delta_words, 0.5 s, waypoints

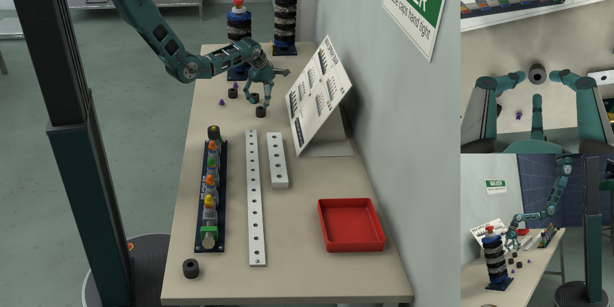R 90 830 1507, 0 100 0, -65 0 -76, 48, tips 0 -32 152, 28 16 152, -28 16 152. Base. Camera 895, -2 58 81, 100 3 0

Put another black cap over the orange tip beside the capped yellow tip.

R left 1 down 39 near 1 close 1t500500500i500500500m500499500 B500500500
